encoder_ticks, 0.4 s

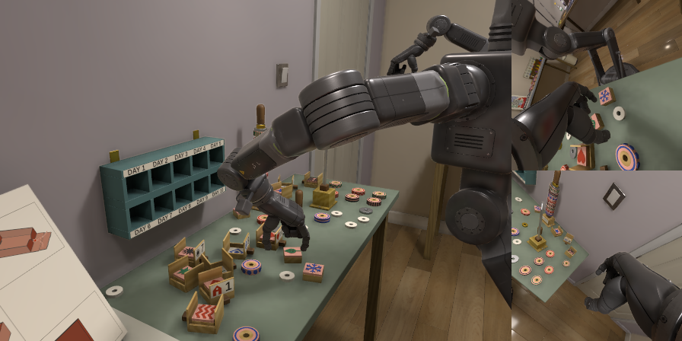R joints 109 76 -78 109 100 -80 7, 420 -321 404, 0 0 -100, 87 50 0, 35, tips 15 13 124, 15 81 126, 6 43 74, -10 40 66, -22 39 59. L joints 64 92 -92 99 123 -78 -144, 237 441 80, 17 -15 -97, 69 72 1, 44, tips 15 -6 124, 15 -87 125, 6 -43 74, -10 -40 66, -22 -39 60. Torso joints 308. Base. Camera -317 993 499, 73 -61 -29, -64 -77 -1
3293,2907,1165,3289,3190,1142,2128,35,15,13,124,15,81,126,6,43,74,-10,40,66,-22,39,59,2777,3099,1002,3175,3450,1158,411,44,15,-6,124,15,-87,125,6,-43,74,-10,-40,66,-22,-39,60,308,0,0,2048

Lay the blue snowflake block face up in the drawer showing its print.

3293,2907,1165,3289,3190,1142,2128,35,14,12,124,15,81,126,6,44,73,-10,40,65,-21,39,59,2739,3121,974,3293,3407,1210,324,44,15,-7,124,15,-88,125,6,-44,73,-10,-40,66,-22,-39,60,308,0,0,2048
